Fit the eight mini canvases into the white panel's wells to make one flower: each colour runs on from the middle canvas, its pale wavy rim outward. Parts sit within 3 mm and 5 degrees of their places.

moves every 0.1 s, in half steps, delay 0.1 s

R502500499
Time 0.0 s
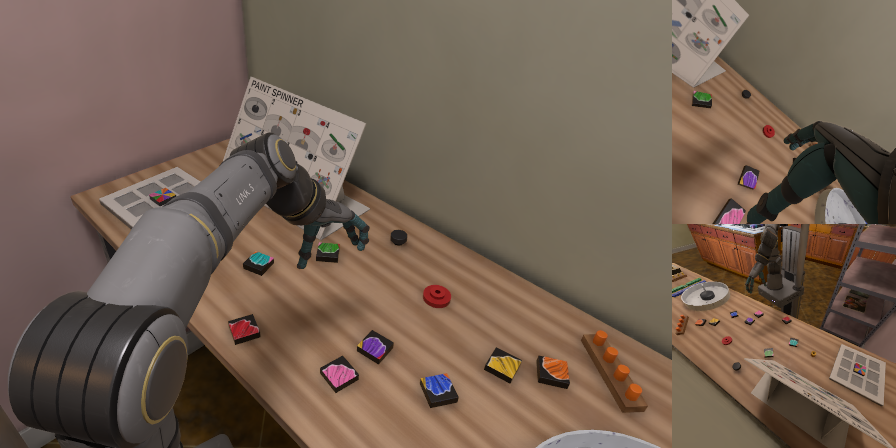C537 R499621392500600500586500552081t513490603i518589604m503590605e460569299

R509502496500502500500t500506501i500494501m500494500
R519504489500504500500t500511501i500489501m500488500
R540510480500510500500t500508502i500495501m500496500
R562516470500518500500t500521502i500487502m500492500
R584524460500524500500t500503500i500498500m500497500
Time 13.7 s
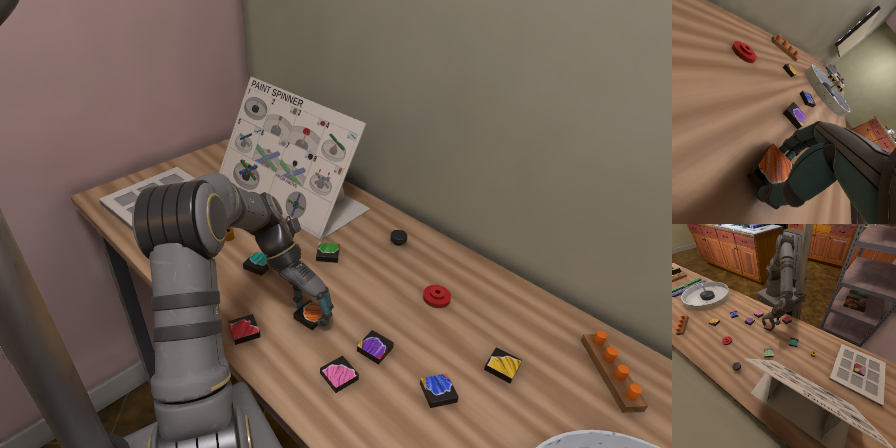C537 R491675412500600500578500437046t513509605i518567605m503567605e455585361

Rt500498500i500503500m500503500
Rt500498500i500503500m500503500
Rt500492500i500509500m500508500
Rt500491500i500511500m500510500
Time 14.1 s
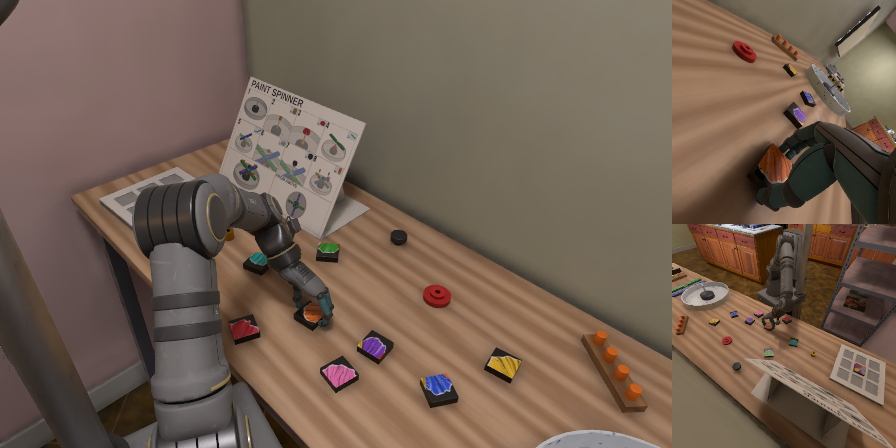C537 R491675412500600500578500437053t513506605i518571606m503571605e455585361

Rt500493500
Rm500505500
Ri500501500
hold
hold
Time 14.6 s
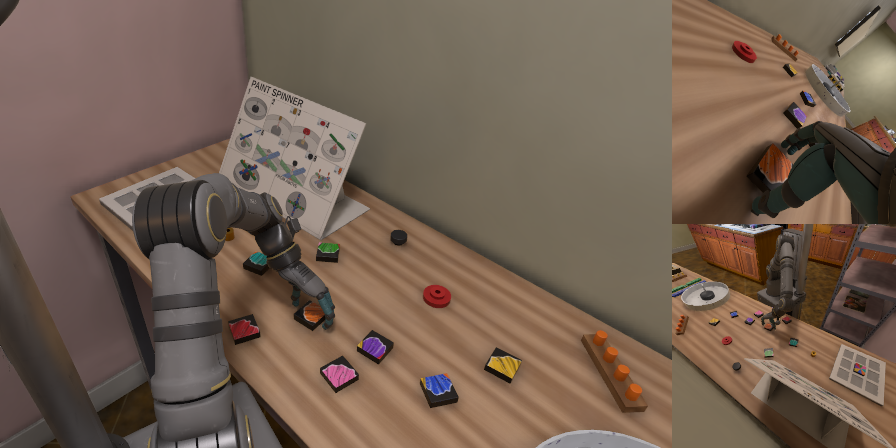C537 R491675412500600500578500437069t513499605i518580606m503580605e455585361

hold
R502498499
R502494499
R502486499
R502476499
R508468497500498500500
R515460494500492500500
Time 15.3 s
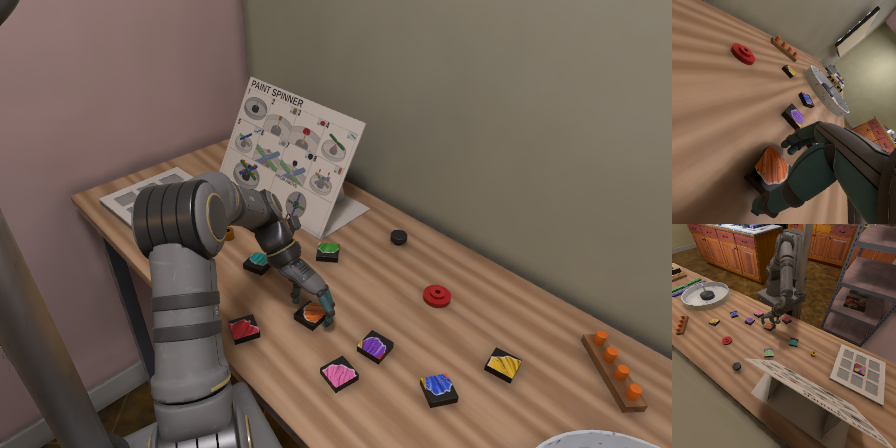C537 R491673412500600500578500437069t513499605i518580606m503580605e456584361

R531456489500484500500
R546452483500474500500
R565460478500466500500
R580474472500458500500
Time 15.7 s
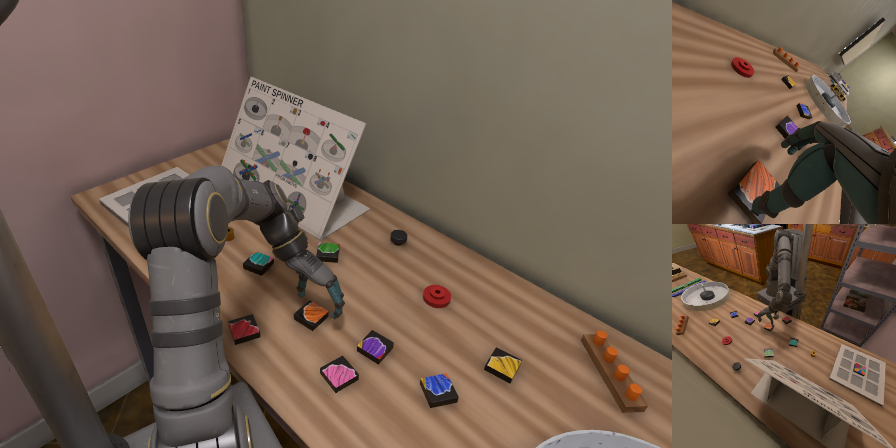C537 R495666410500600500583500445069t513499605i518580606m503580605e457581356

R590488468500454500500
R594496467500450500500
R596498466500450500500
R596498466500448500500
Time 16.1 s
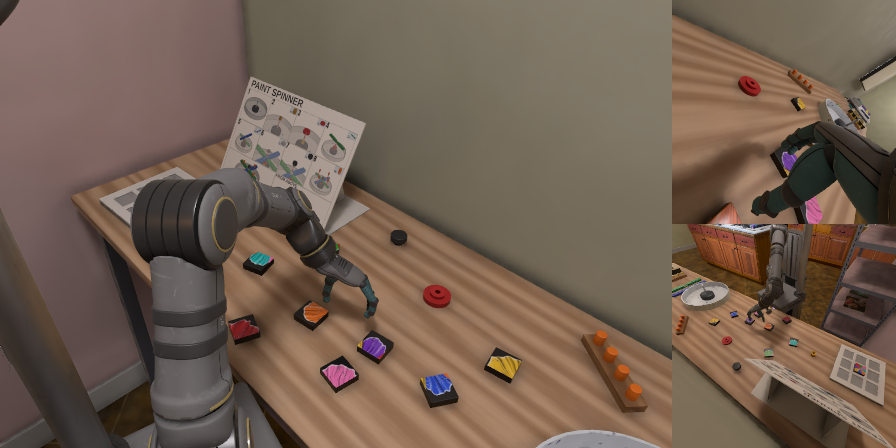C537 R511664405500600500596500471069t513499605i518580606m503580605e462575347

R594498465500448500500
R594500465500448500500
R594500465500450500500
R596500466502450499500
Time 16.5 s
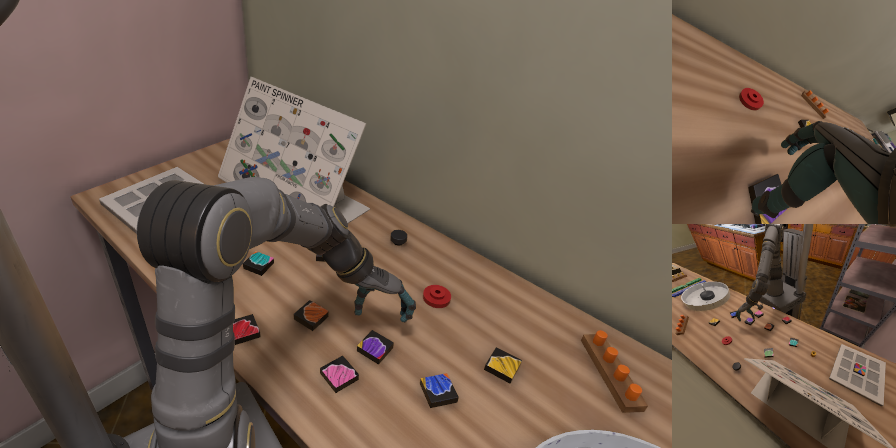C537 R526664399499600500600501499069t513499605i518580606m503580605e467573341

R596500466502450499500
R596498466500450500500
R596500466500448500500
R596500466500448500500
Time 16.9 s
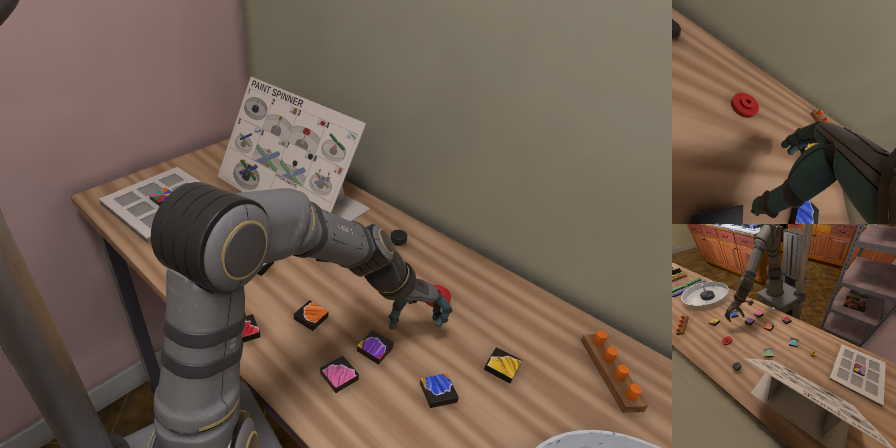C537 R541664394499600500596501526069t513499605i518580606m503580605e471572338

R598500467502448499500
R600498466501448497500
R601498463501448497500
R601500463501448497500
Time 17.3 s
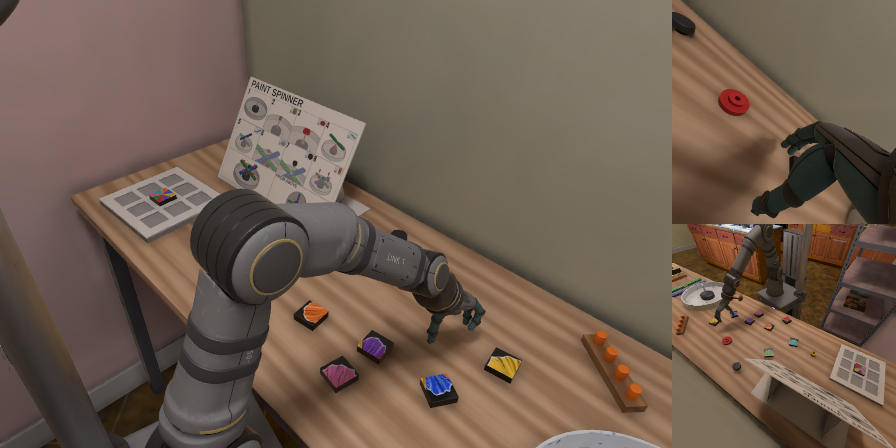C537 R554664390499600499587501549069t513499605i518580606m503580605e479573337

R594502465502452499500
R588506469502454499500
R573510472503460501500
R559512477503468498500
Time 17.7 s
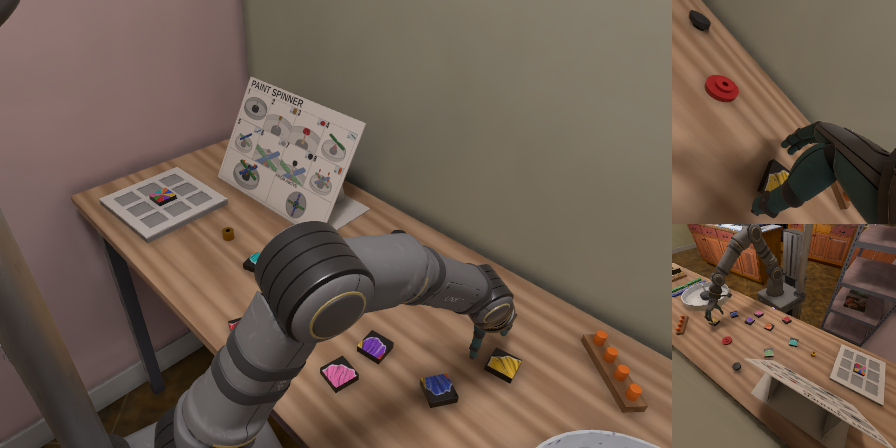C537 R569665385499600499569501572069t513499605i518580606m503580605e497579327

R542512483502478499500
R527510489502486499500
R515508494
hold
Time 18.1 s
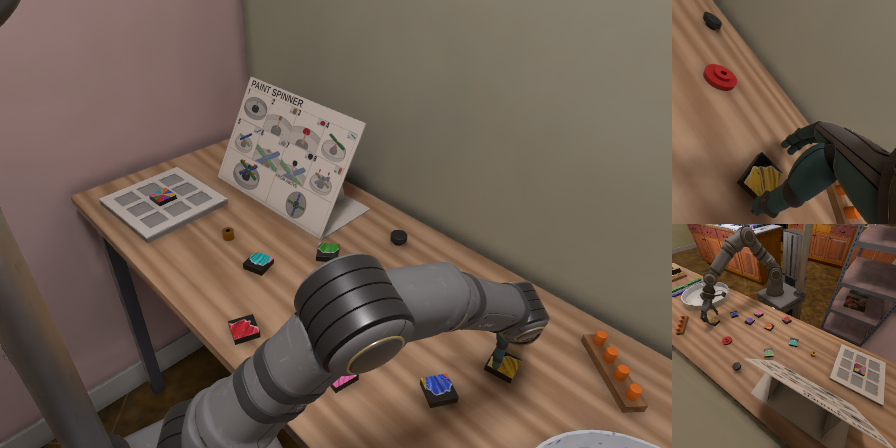C537 R575667383500600500562500579069t513499605i518580606m503580605e503583323

hold
R500500500
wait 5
R500510500
R499522498
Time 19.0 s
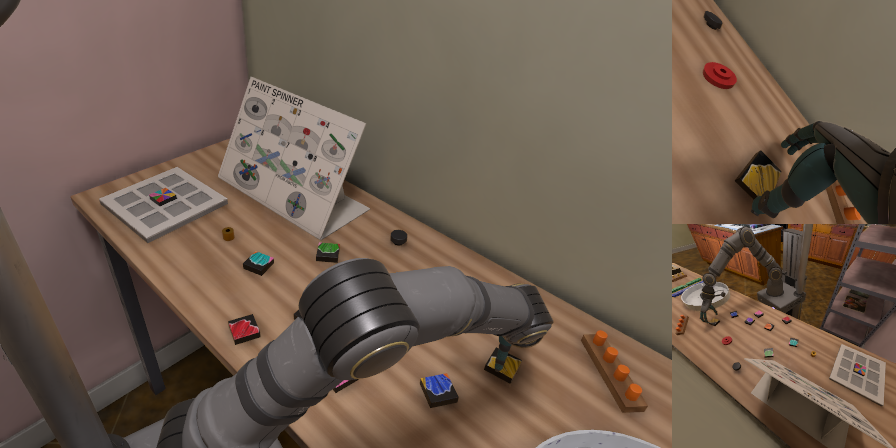C537 R575667382500600500561500579069t513499605i518580606m503580605e504583323

R499534498
R499538498
R499534498
R500526500
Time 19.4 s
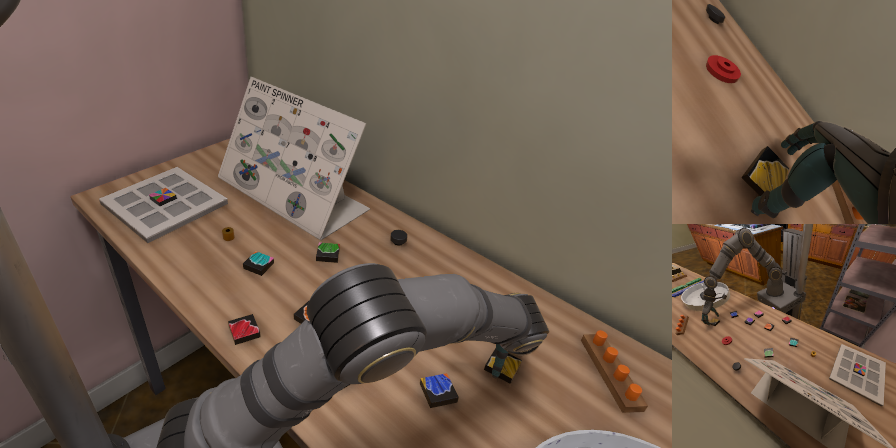C537 R575672382500600500561500579069t513499605i518580606m503580605e505584323

hold
R502506499
hold
hold
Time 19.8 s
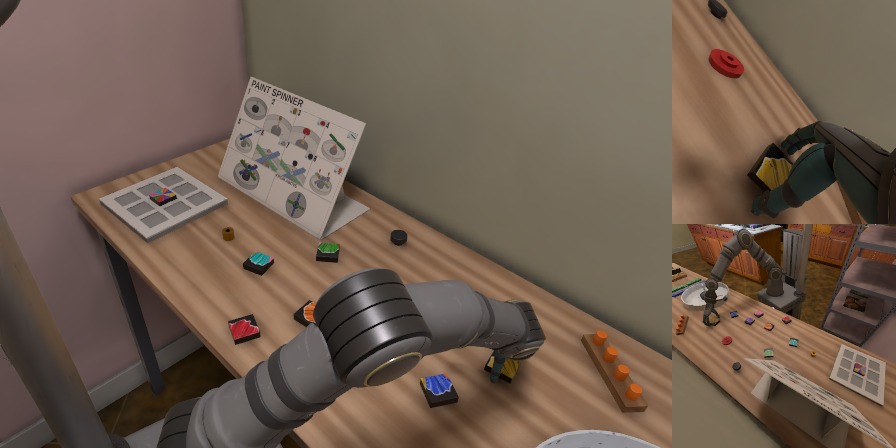C537 R575675382500600500561500579069t513499605i518580606m503580605e507586323

hold
Rt500502500i500498500m500497500
Rt500508500i500493500m500492500
Rt500511500i500489500m500488500
Rt500511500i500489500m500488500
Rt500509500i500491500m500495500
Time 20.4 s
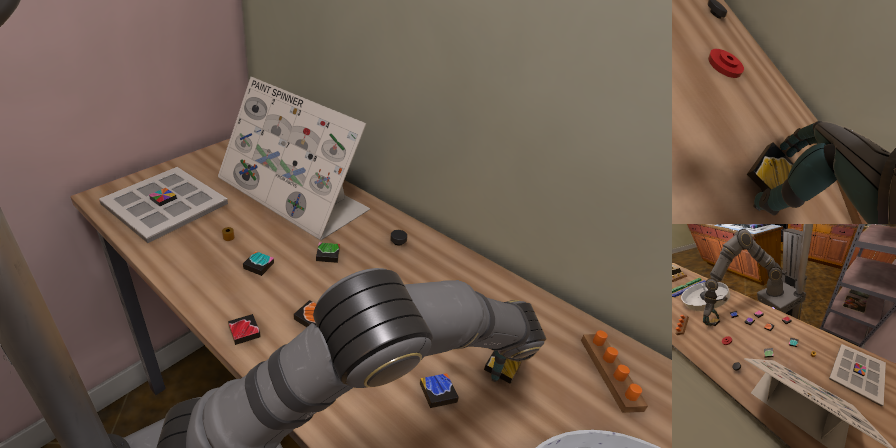C537 R575675382500600500561500579053t513506605i518572606m503571605e507586323

Rt500503500i500496500m500496500
Rt500501500i500499500m500499500
Rt500507499i500496499m500496499
Rt501513499i500492499m500495499
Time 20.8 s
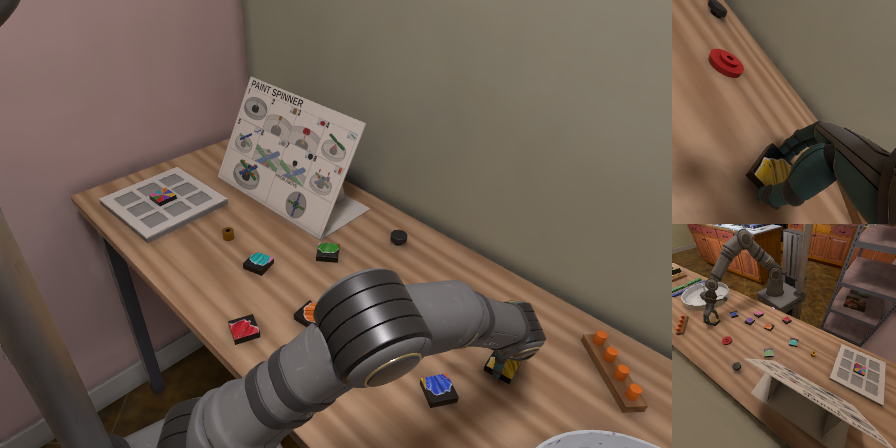C537 R575675382500600500561500579046t513509605i518567606m503567605e507586323

Rt501515498i500491499
R500498500t501516498i500490499m500493499
R500492500
R498482501
R492468506500504500500
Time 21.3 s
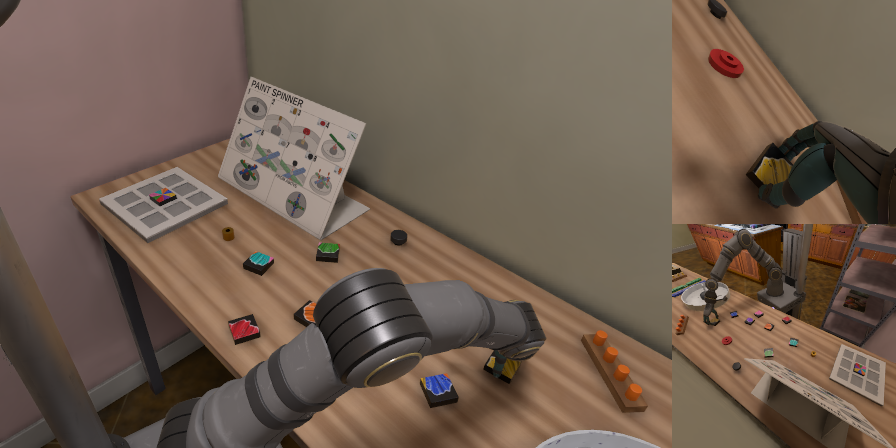C537 R575674382500600500561500579044t513510605i518566605m503566605e506585323

R482458512500512500500
R465450524498522501500
R447448536499530503500
R432456546499540503500
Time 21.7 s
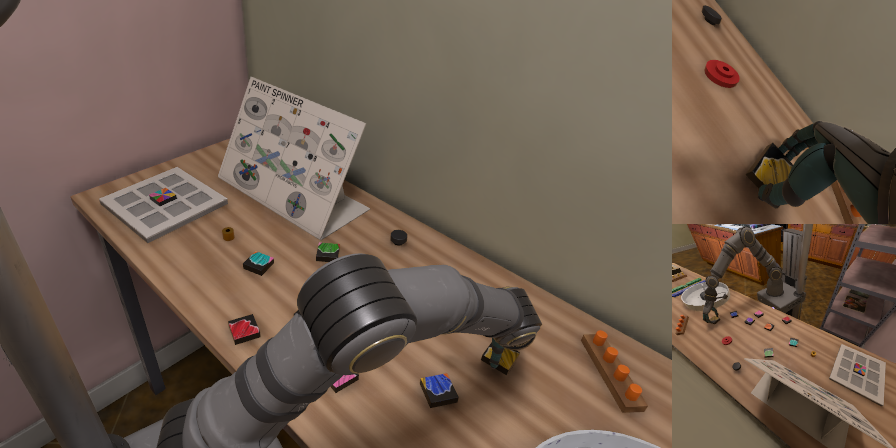C537 R573669384500600500565500576044t513510605i518566605m503566605e502582325

R421468554499548503500
R414482559499552503500
R411488561499554503500
R409492562499554503500
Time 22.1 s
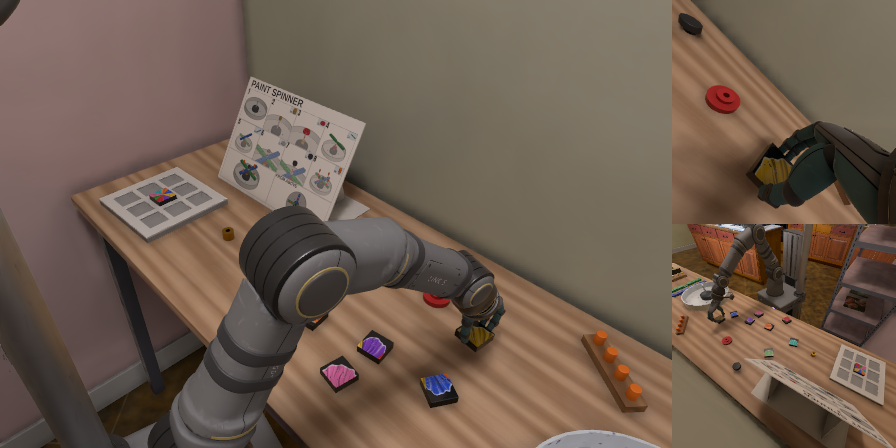C537 R561664392498600499581502559044t513510605i518566605m503566605e488576335

R409494562499554503500
R410496564498556501500
R410496564498556501500
R410496564498556501500
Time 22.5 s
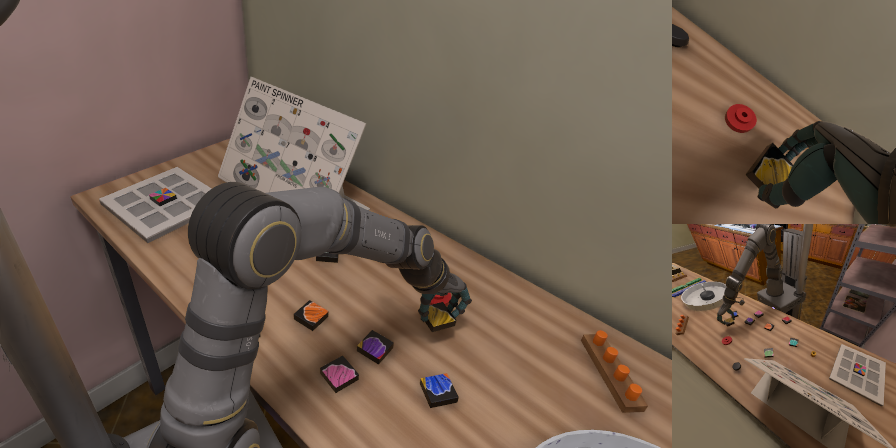C537 R546663401496600499594504533044t513510605i518566605m503566605e476575344

R409498562498554501500
R409498562498554501500
R409500562497554502500
R409500562497554502500
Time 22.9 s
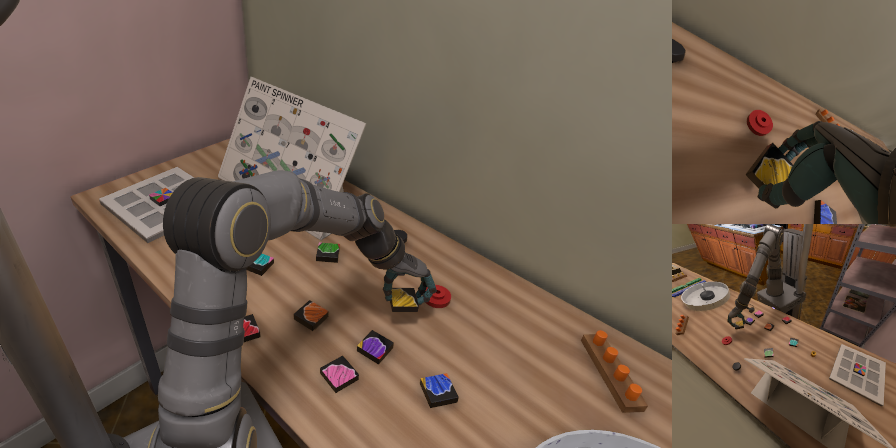C537 R532663411495600500600505503044t513510605i518566605m503566605e468578352

R410500559497554502500
R410500559497554502500
R410500559498554504500
R408500560496554505500
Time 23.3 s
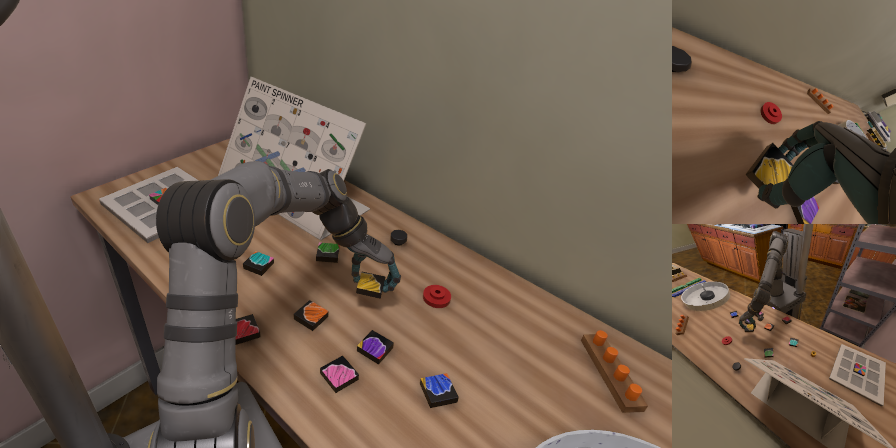C537 R516663422494600500595506470044t513510605i518566605m503566605e462586363

R411500558496554505500
R416500555495548503500
R425500549495544503500
R439498539497536502500
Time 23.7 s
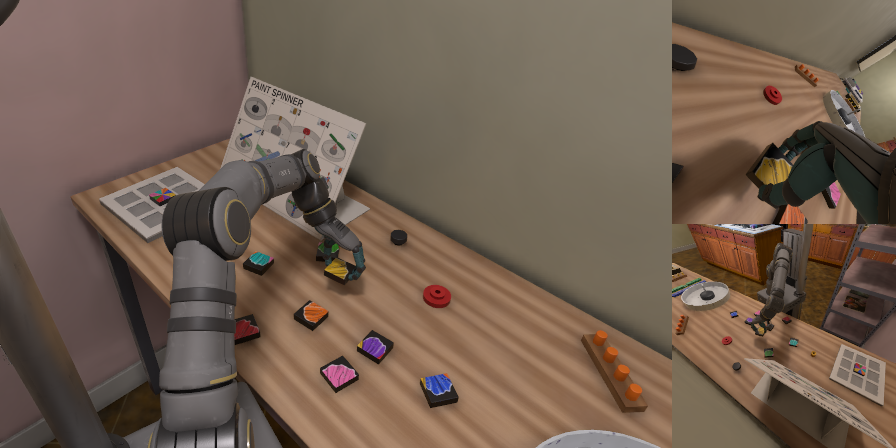C537 R502663432492600500583506444044t513510605i518566605m503566605e460596372

R454498529498528501500
R471496518499518503500
R483496511
hold
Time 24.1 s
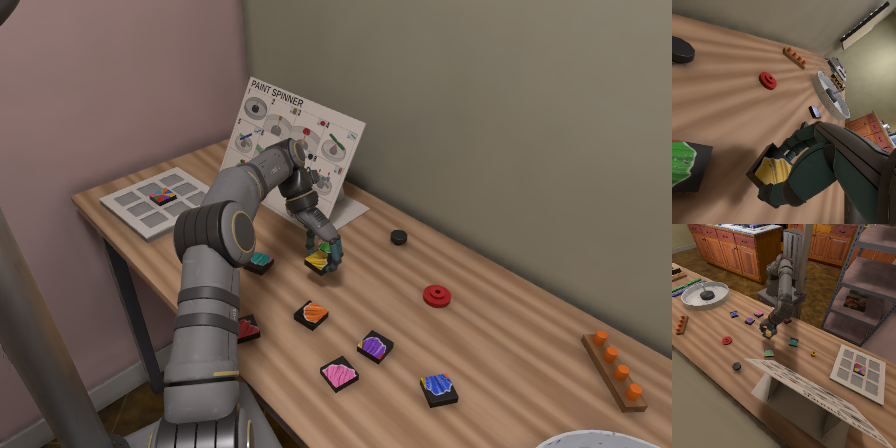C537 R494662437491600500573506432044t513510605i518566605m503566605e461603377

R498498501500502500500
Rt499516498
hold
R502498499
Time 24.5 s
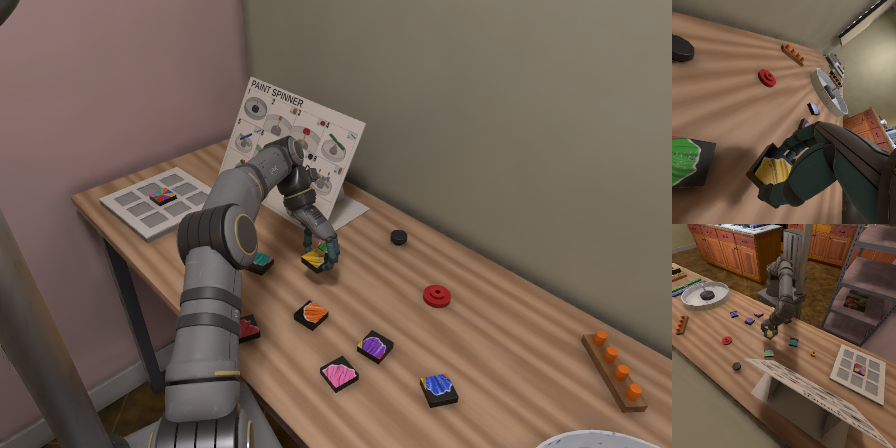C537 R494662437491600500572506431044t513510605i518566605m503566605e461604377

hold
hold
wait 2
Rt502516498i499490499
hold
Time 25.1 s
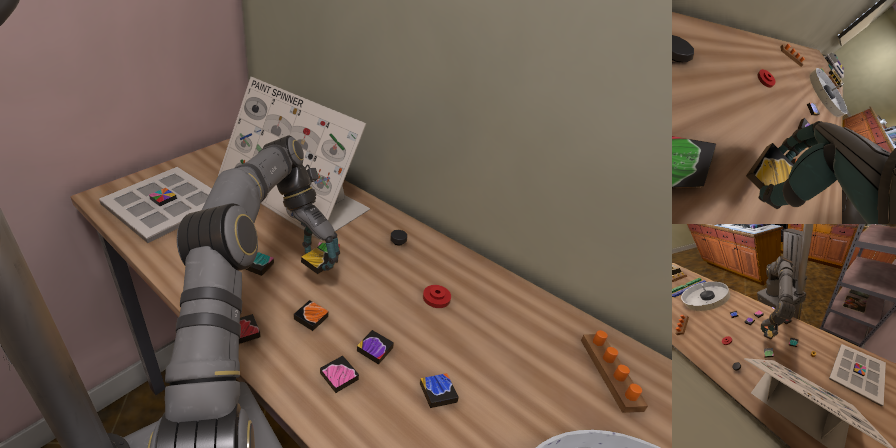C537 R494662437491600500572506431044t512510605i518566605m503567605e461604377

hold
B499502500
B498508500
B495518500
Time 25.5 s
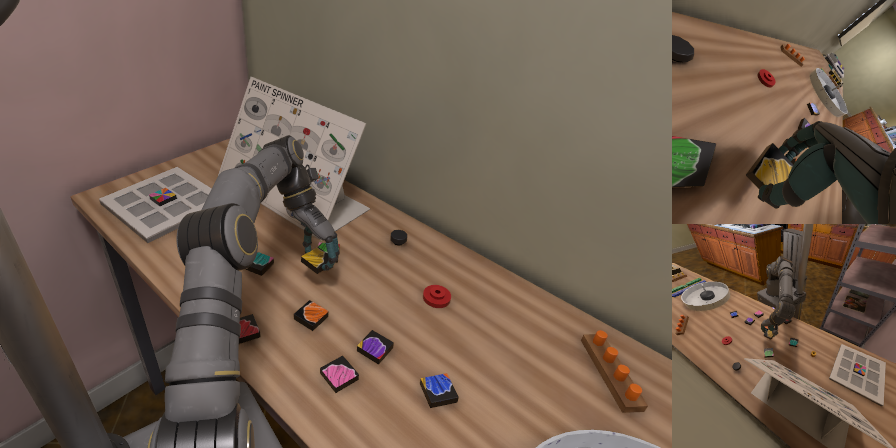C537 R493662437491600500572506431044t513510605i517566606m503566605e461604377

B492528500
B489537500
B487545500
B485552500
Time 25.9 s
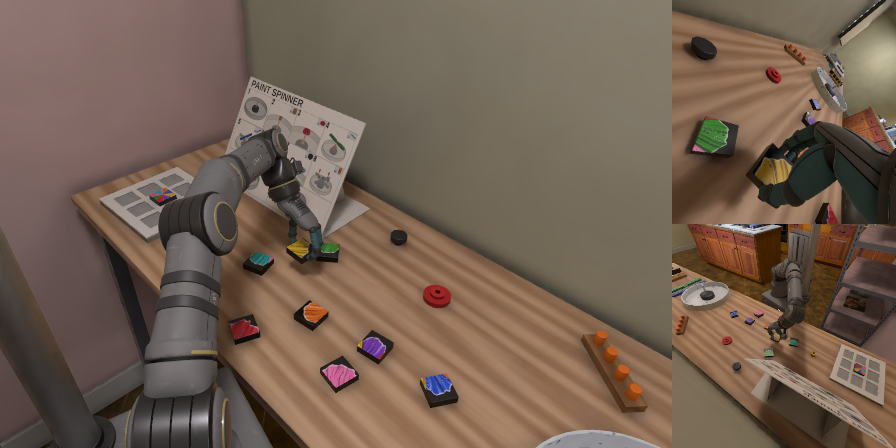C537 R484662446491600500572507431044t513510605i517566606m503566605e453604385

B484558500
B482563500
B481566500
B481568500
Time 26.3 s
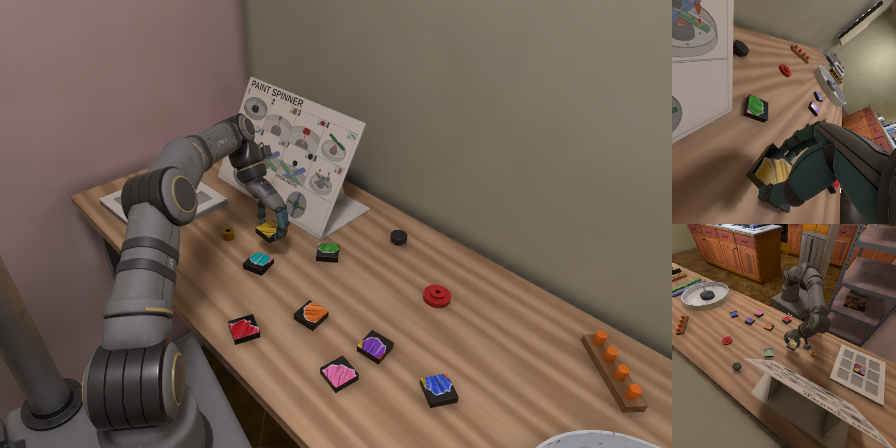C537 R465662464491600500572506431044t513510605i517566606m503566605e435604401

B481569500
B480569500
B481567500
B482563500
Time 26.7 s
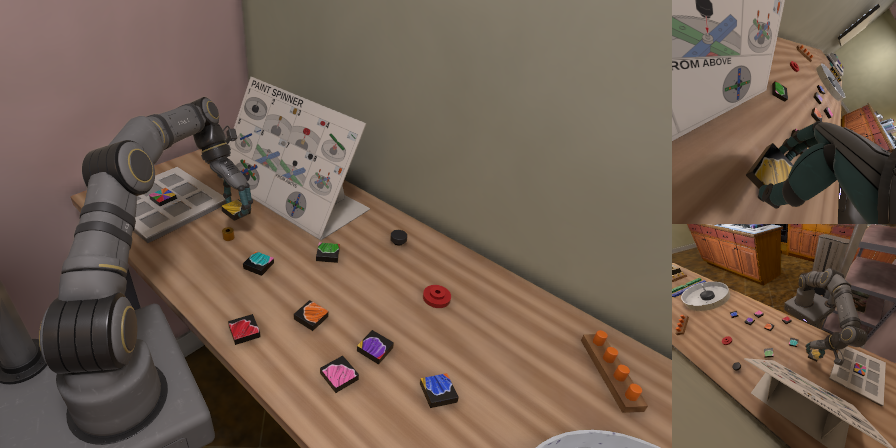C537 R440662487491600500572506431044t513510605i517566606m503566605e408604426

B484558500
B485552499
B487545500
B490536500
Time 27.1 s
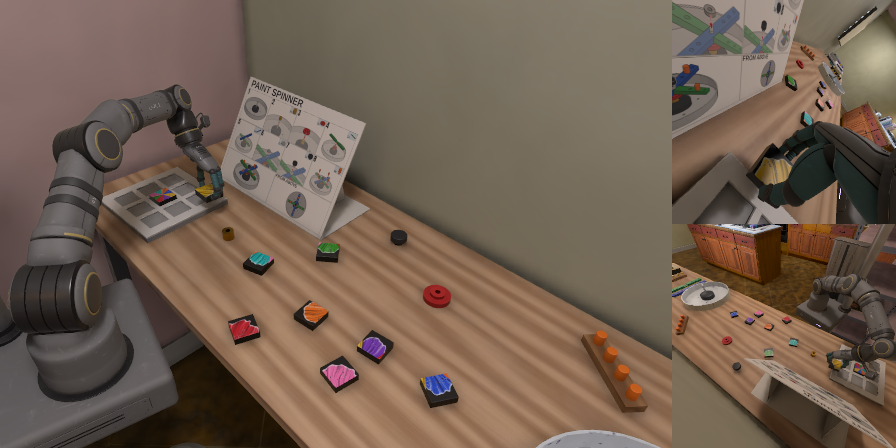C537 R424662502491600500572506431044t513510605i517566606m503566605e391604442

B492527500
B495518500
B497509500
hold
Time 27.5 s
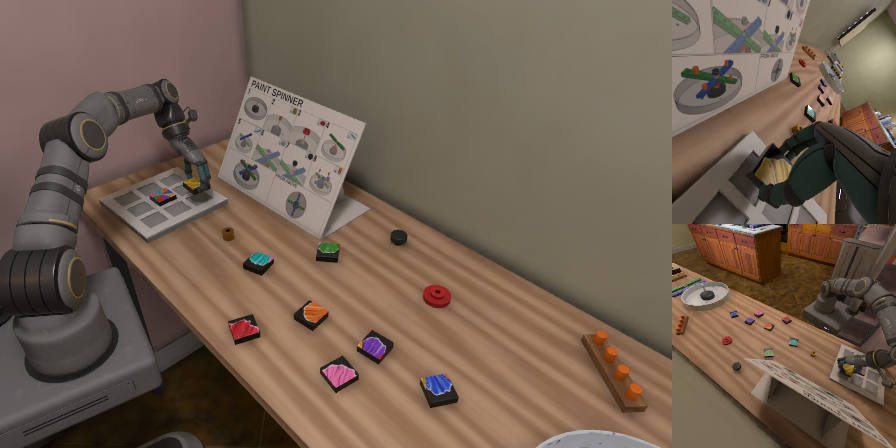C537 R417662508491600500572506431044t513510605i517566606m503566605e384604448

hold
hold
hold
hold
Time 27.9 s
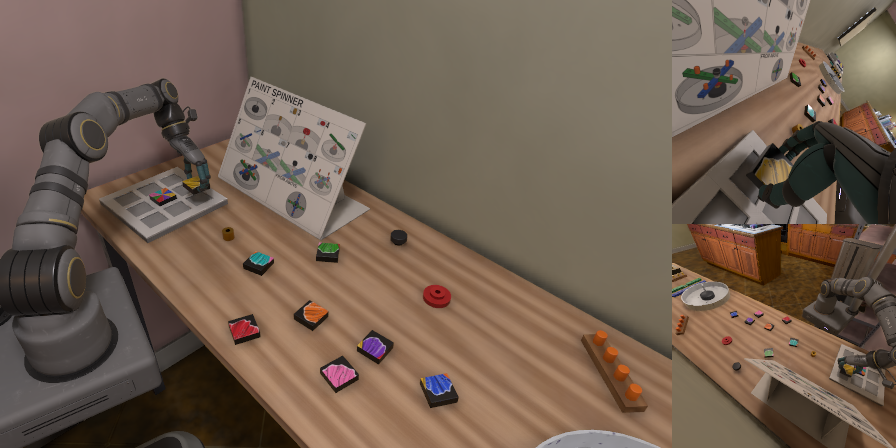C537 R417662508491600500572506431044t513510605i517566606m503566605e384604448

hold
R501518502500498500500
R501536502500496500500
R499548503
R501548502500496500500
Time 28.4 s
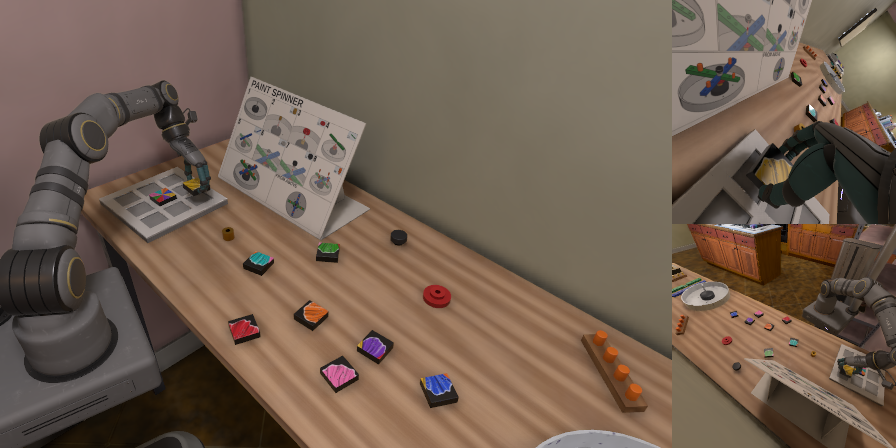C537 R417664508491600500573506431044t513510605i517566606m503566605e384605448

R503534501499498498500
R506520501499498496500
R503512498500500490500
R499508498500500483500
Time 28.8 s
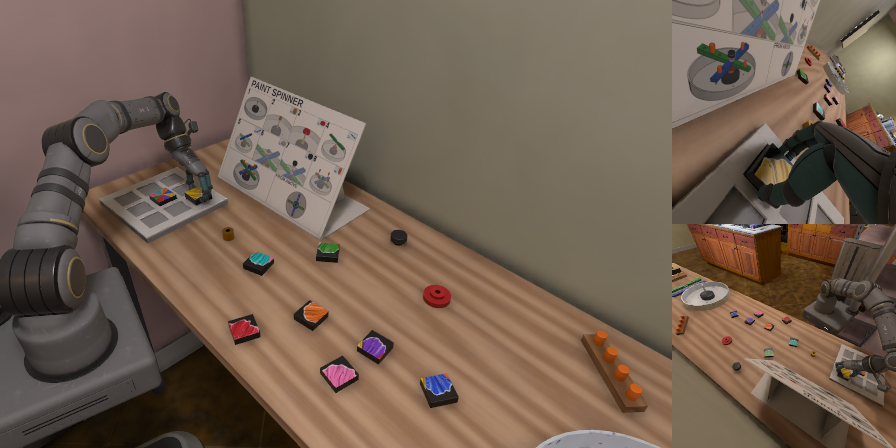C537 R418671509492600499574505433044t513510605i517566606m503566605e384607450

R499506498501500484500
hold
hold
hold
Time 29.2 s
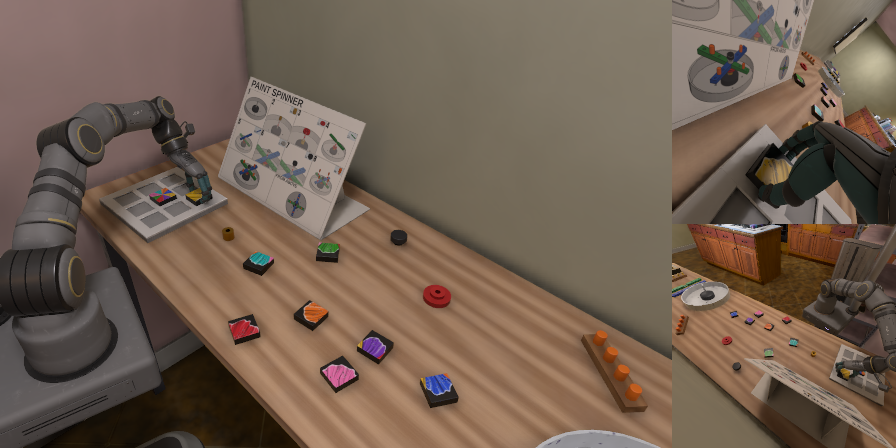C537 R417672509500600500574500433044t513510605i517566606m503566605e381608449

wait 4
R502500499t500508499i500495499m501496499
Rt500499500i500499500m500499500
Ri500501500m500501500
Rt500499500i500502500m500502500
R502498499t500499500i500503500m500503500
R502494499t500498500i500503500m500503500
R502484499t500495500i500506500m500506500
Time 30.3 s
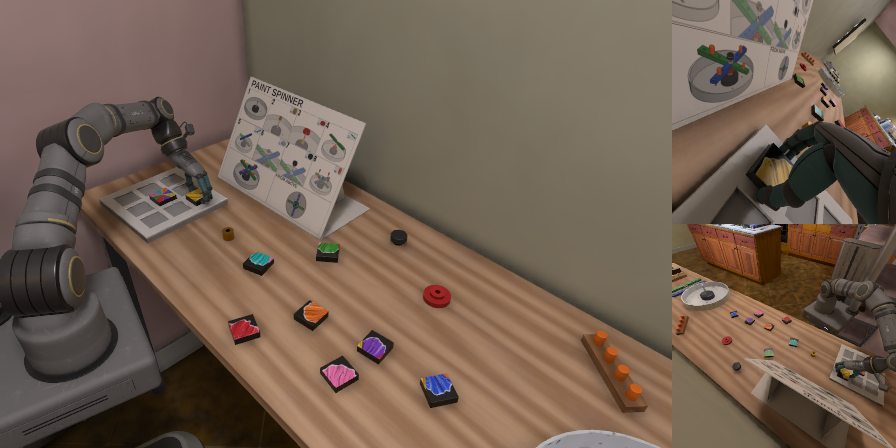C537 R417672509500600500574500433049t513508605i517569606m503569605e381608449

R503472498t500497500
R513462491500498500500i500503500
R526458482500494500500
R551464468500490500500
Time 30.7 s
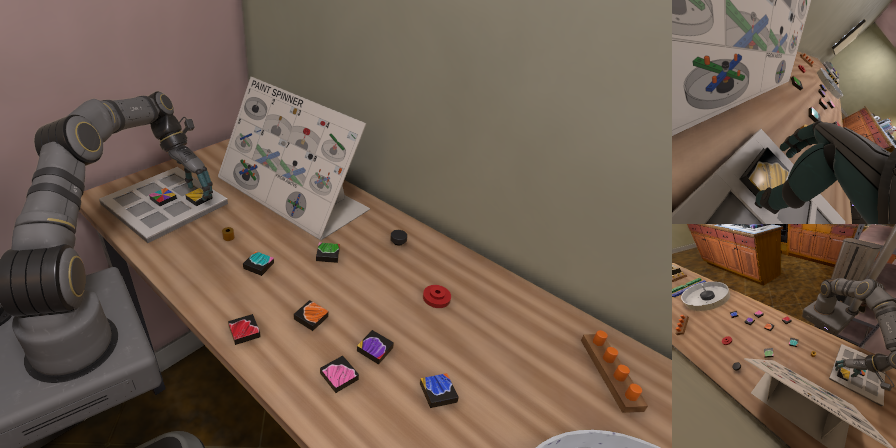C537 R418668508500600499574500433057t513505605i517574606m503574605e381606449

R572474453500484500500
R595486440500480500500
R611494432500476500500
R621498425500474500500
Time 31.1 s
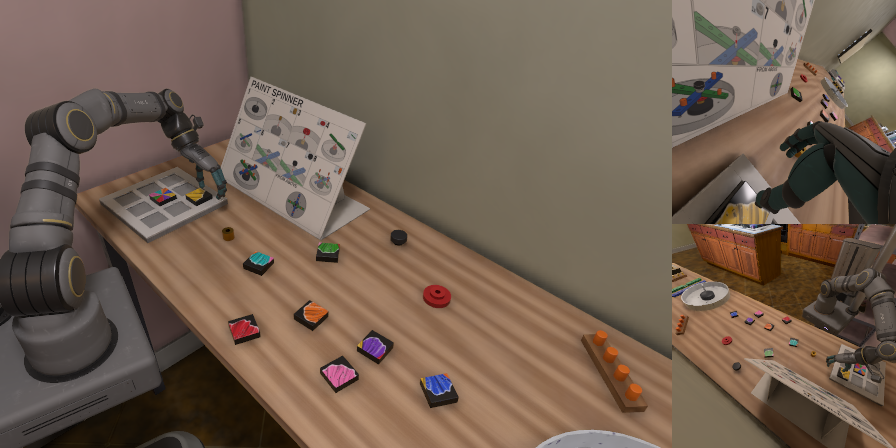C537 R429664501500600500580500440057t513505605i517574606m503574605e383598444

R624498423500472500500
R623498421500472500500
R624500420500472500500
R626500421500474500500
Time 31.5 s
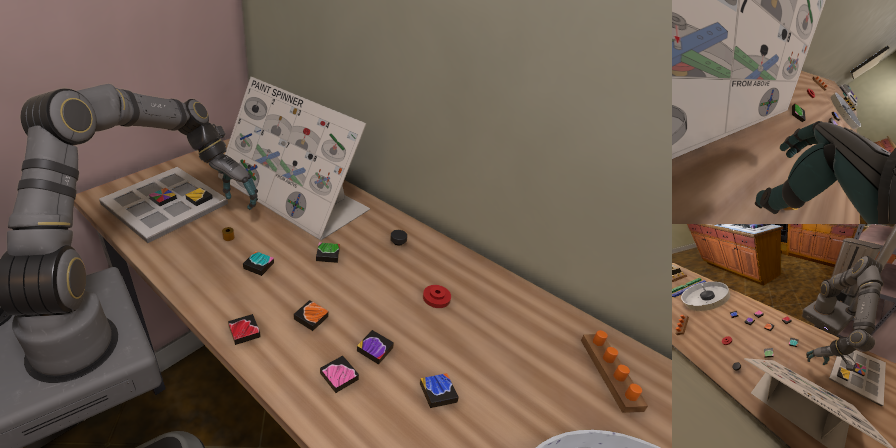C537 R449664489500600500588500452057t513505605i517574606m503574605e387589437

R626500421500474500500
R626500421500474500500
R624500420502472499500
R624500423502472499500
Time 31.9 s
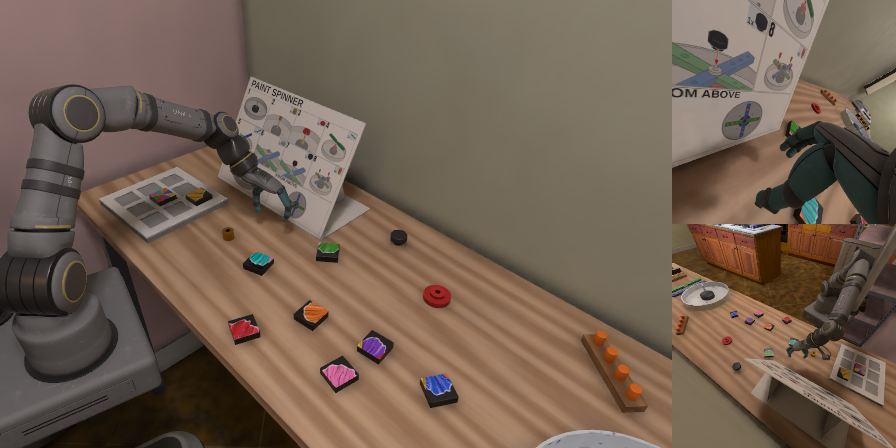C537 R469664477499600499594500466057t513505605i517574606m503574605e394584432

R622502424502474499500
R616506428500476500500
R603512434500478500500
R585514447502482499500
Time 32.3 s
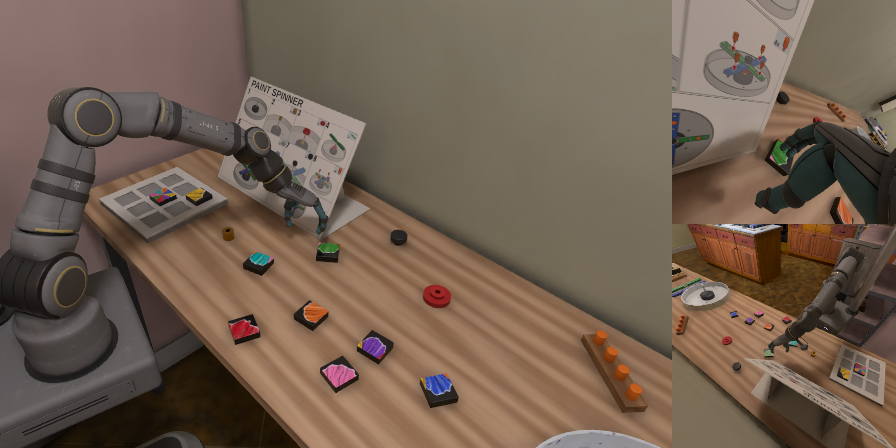C537 R488664466499600500598501479057t513505605i517574606m503574605e403583428

R564514459502486499500
R543512471502490499500
R526510482
hold
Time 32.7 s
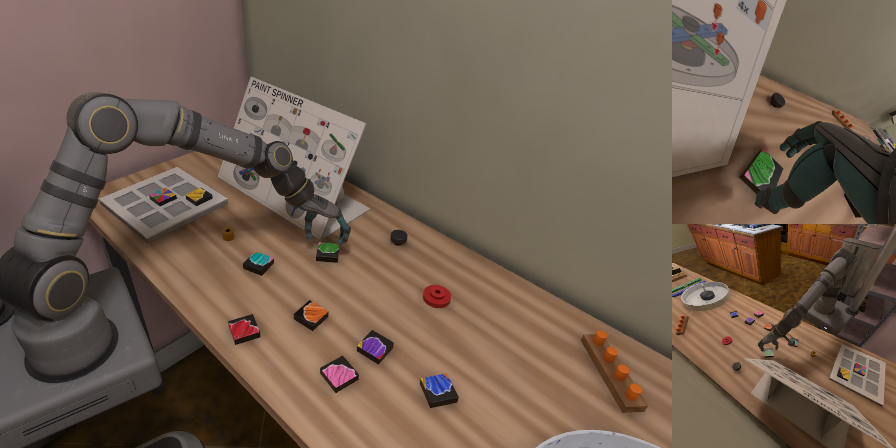C537 R498667459500600500599500488057t513505605i517574606m503574605e410585425

hold
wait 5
R502510499
R502522499
R502534499
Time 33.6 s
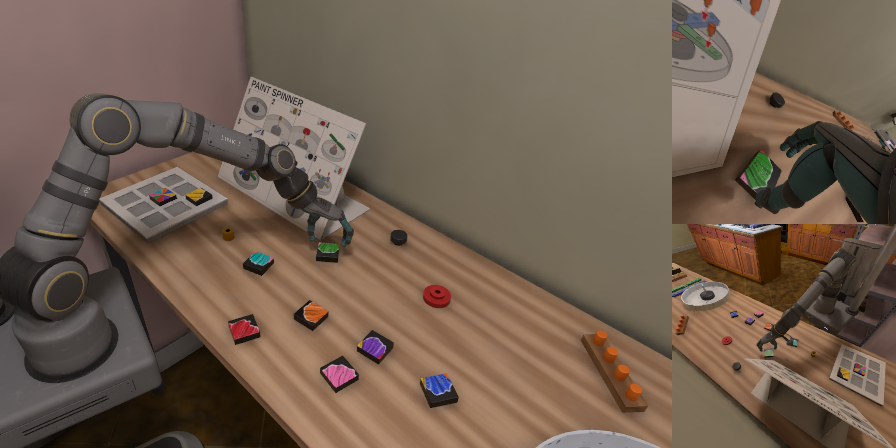C537 R499668459500600500599500488057t513505605i517574606m503574605e411585426

R500538500
R500532500
R500524500
hold
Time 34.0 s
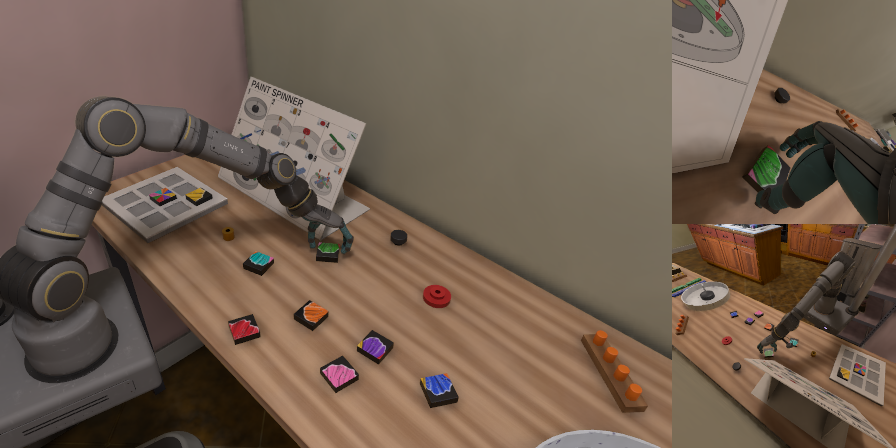C537 R499673459500600500599500488057t513505605i517574606m503574605e412587428

hold
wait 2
Rt500503500i500498500m500497500
Rt500505500i500493500m500495500
Ri500491500
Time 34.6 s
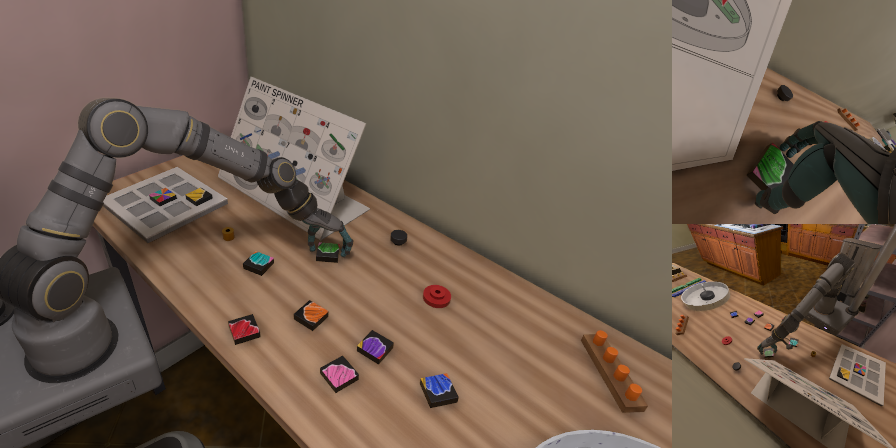C537 R499675459500600500599500488055t513506605i517573606m503573605e412588428

Rt500505500i500496500m500495500
Rt500504500i500496500m500495500
Ri500498500m500499500
Rt500509499i500494499m500499499
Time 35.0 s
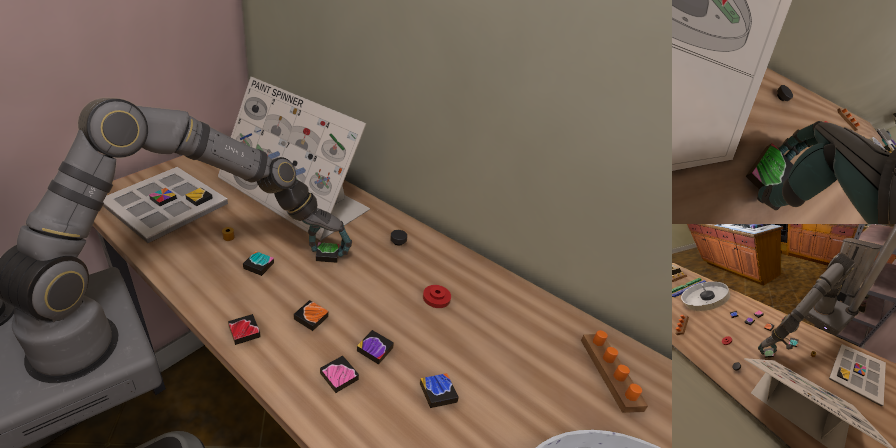C537 R499675459500600500599500488046t513509605i517567606m503568606e412588428

Rt501515499i500491499m500497499
Rt501515498
R501492497t501516498i500489498m500494499
R499484498i500488498
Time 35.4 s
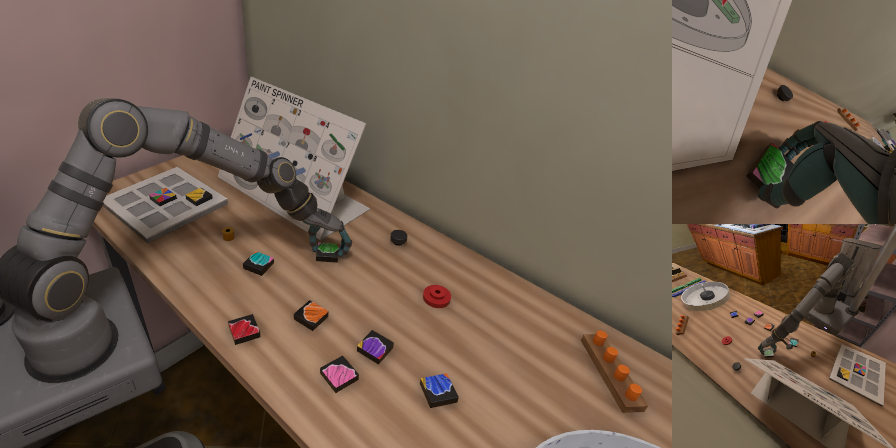C537 R499675459500600500599500488044t513511605i518567606m503568605e412588428

R488470503498502501500
R472458509498504501500
R445448518498508501500
R420446525498512501500
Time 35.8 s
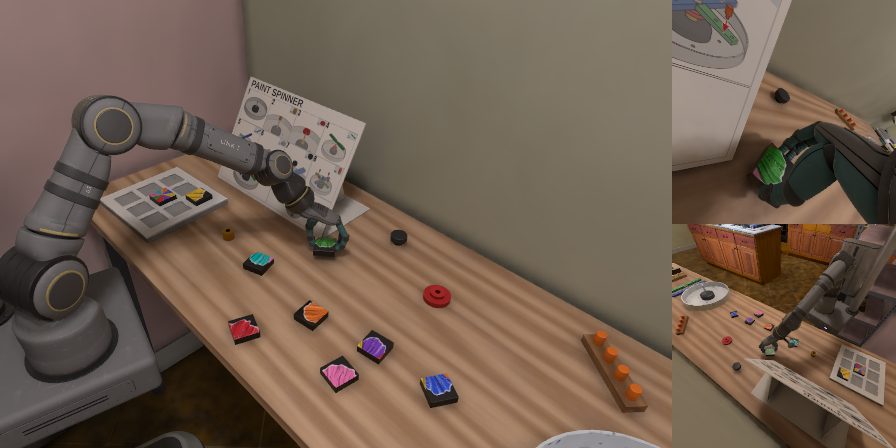C537 R495669460499600500599500486044t513511605i518566605m503567605e409585427

R393456535499518503500
R376470541499520503500
R365486544499522503500
R362494543499522503500
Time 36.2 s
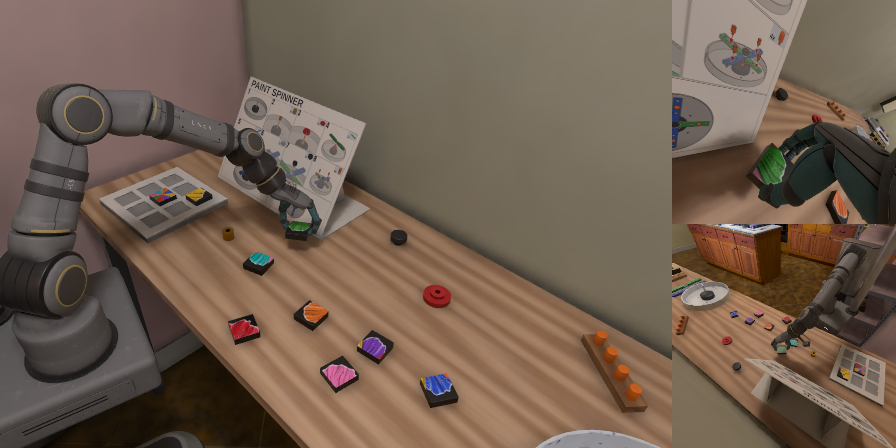C537 R480663465499600500598501478044t513511605i518566605m503567605e400581425

R361498544498524504500
R361498544498524504500
R359500545498524504500
R359500545499522506500
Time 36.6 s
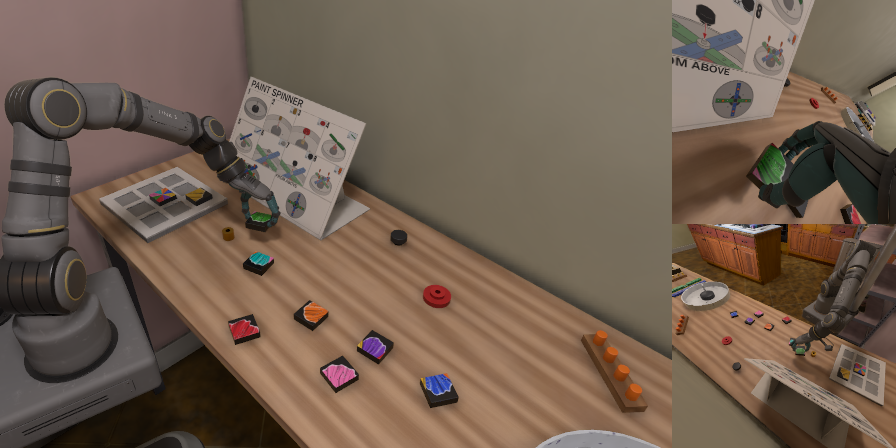C537 R457663472497600500594502466044t513511605i518566605m503567605e391579425

R359500545499522506500
R361500544499522506500
R361500544498522504500
R361500544498522504500
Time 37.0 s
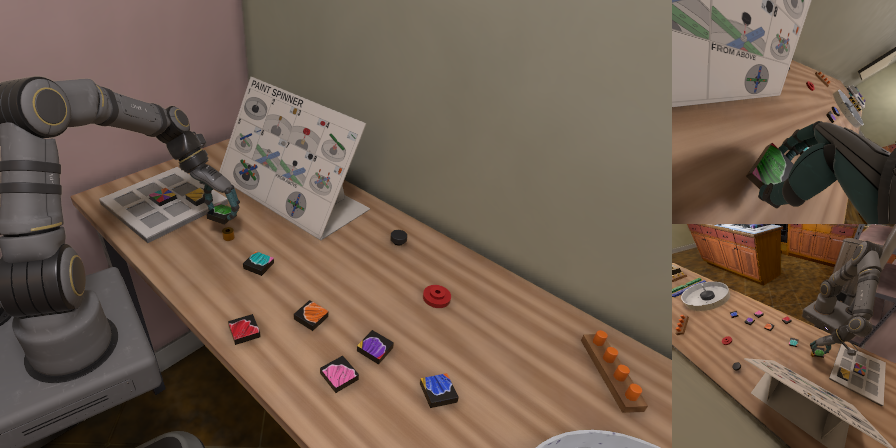C537 R435663480495600500589504454044t513511605i518566605m503567605e384579425

R359500545498522504500
R361500544498524504500
R361500544498524504500
R362500543498522504500
